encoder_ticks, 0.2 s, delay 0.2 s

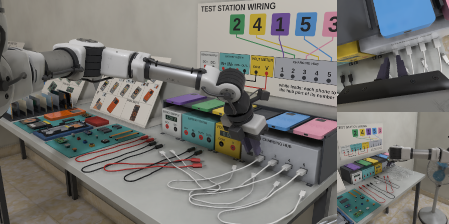R joints -21 91 100 96 -62 -65 -64, 820 -276 66, 48 -17 -86, -33 -94 0, 19. Torso joints 641. Camera -11 -479 407, 84 47 -27, 49 -87 -1
1811,3080,3184,3142,1342,1311,1315,19,641

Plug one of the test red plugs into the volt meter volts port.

1643,3084,3163,3242,1261,1386,1567,19,641
